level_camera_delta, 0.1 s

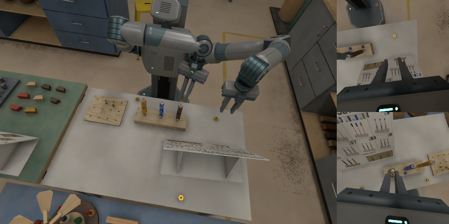R 121 698 506, -19 92 -34, -88 0 48, 14. L 315 671 432, 0 100 0, 99 0 -14, 36. Base. Camera 1756, 6 85 52, 100 -7 0

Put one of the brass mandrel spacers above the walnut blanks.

R494504489500500500487 L500500500500500500500 B500500500
